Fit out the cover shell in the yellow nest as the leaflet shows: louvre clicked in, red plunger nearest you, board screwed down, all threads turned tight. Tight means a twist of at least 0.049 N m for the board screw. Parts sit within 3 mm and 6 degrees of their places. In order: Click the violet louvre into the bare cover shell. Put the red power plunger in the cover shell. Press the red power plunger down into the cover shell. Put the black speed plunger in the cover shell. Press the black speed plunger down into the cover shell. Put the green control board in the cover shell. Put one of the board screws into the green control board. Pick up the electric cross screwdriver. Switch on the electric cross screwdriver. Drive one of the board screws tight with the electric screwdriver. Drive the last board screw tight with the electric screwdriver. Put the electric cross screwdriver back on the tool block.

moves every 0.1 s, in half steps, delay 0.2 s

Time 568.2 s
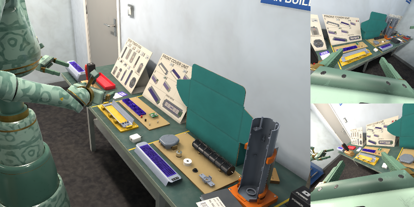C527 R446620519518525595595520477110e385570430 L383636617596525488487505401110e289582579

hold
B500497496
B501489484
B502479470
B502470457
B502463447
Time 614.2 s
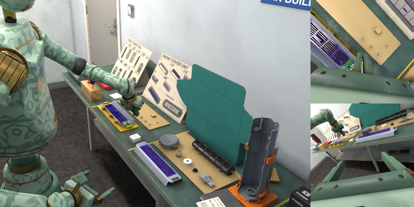C527 R453687461547525585583520448110e369634397 L475689594517590540592499462006e404629608

L461510493499470503500
L474516495501480502500
L486520496
L493516500501496502500
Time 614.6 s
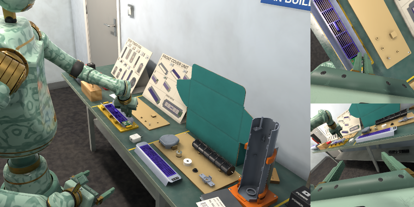C527 R453687461547525585583520448110e369634397 L467692593508590543599500483006e401632606

hold
hold
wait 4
L502504499499502498500
L504508500
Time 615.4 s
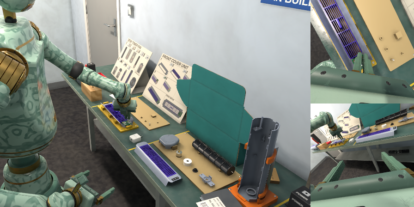C527 R453687461547525585583520448110e369634397 L466693593507590543599500484006e401633605

L503508501
L502506499
L499506498
L499506498
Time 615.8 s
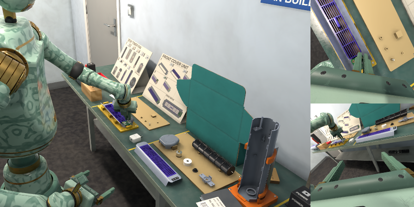C527 R453687461547525585583520448110e369634397 L467695593508590543599500483006e401633605

hold
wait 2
L499502498
L499496498
L497492499
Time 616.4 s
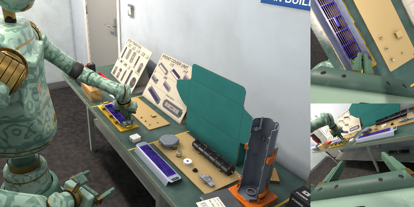C527 R453687461547525585583520448110e369634397 L467695593508590543599500483006e401633605

L498488501
hold
hold
hold
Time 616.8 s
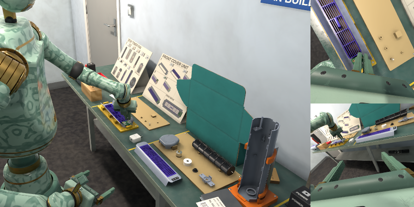C527 R453687461547525585583520448110e369634397 L467693593508590542599499483006e401633606

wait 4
L499502498
L499506498
L498508501
L498508501
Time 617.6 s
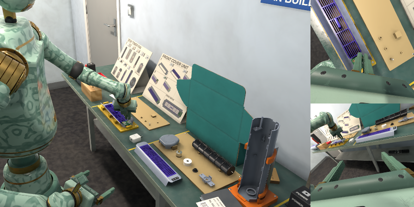C527 R453687461547525585583520448110e369634397 L467694592508590543599500483006e401633605

L500506500
L500506500
hold
hold
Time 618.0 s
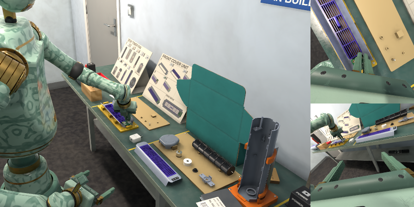C527 R453687461547525585583520448110e369634397 L467695593508590543599500483006e401633605

hold
hold
hold
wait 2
L501498497
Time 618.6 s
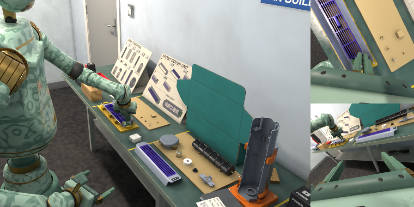C527 R453687461547525585583520448110e369634397 L467696593507590543599500483006e401634605

hold
hold
L501496497500500500506
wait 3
L498500501
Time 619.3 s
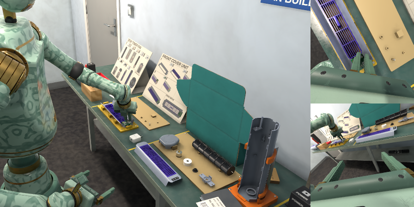C527 R453687461547525585583520448110e369634397 L467695592507590543599500483012e401634605

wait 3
L500482500500502500500
L504468500500506500504
L516470500500514500500
L526480501499524503500
